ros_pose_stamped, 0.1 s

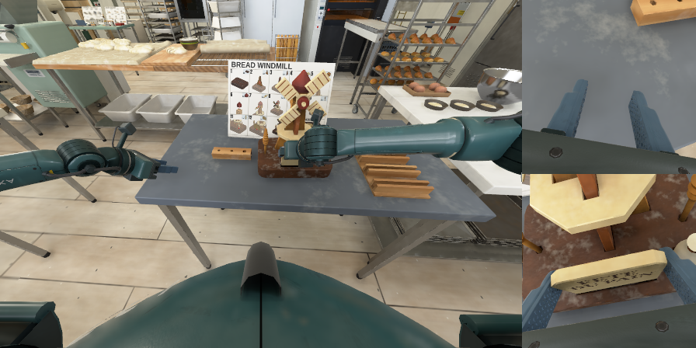R 545 -119 92, 71 1 -71, 1 -100 0, 99. L 513 297 67, 62 -35 -70, -50 -86 -1, 44. Base. Head 0 46. Camera 110 0 450, 69 0 -72, 0 -100 0
right_pose: {position: {x: 0.5449, y: -0.1187, z: 0.0919}, orientation: {x: -0.923, y: -0.003, z: -0.384, w: 0.002}}
right_gripper: {position: 0.0993}
left_pose: {position: {x: 0.5131, y: 0.2972, z: 0.0668}, orientation: {x: 0.890, y: -0.242, z: 0.373, w: 0.096}}
left_gripper: {position: 0.0440}
base: {forward: 0.0000, left: 0.0000, turn_left: 0.000}
head: {pan: 0.000, tilt: 0.803}

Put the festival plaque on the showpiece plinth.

right_pose: {position: {x: 0.5454, y: -0.1188, z: 0.0859}, orientation: {x: -0.923, y: -0.003, z: -0.384, w: 0.002}}
right_gripper: {position: 0.0896}
base: {forward: 0.0001, left: -0.0002, turn_left: 0.000}
head: {pan: -0.001, tilt: 0.801}
